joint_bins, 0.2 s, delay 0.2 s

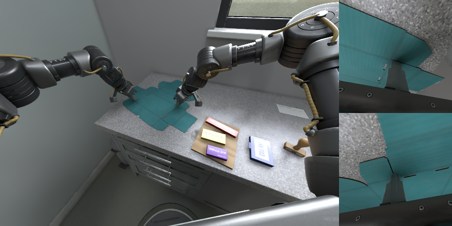R joints 118 23 -125 101 -43 7 130, 607 -127 18, 31 27 -91, -65 76 0, 0. L joints 104 19 -105 73 -60 8 108, 698 121 18, 33 -26 -91, 64 77 1, 0. Torso joints 636. Base. Head -8 44. Camera 129 -12 426, 71 -10 -69, -14 -99 0

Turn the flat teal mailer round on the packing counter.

126 127 127 118 129 133 122 0 129 137 132 154 124 118 141 0 128 128 128 128 128 128
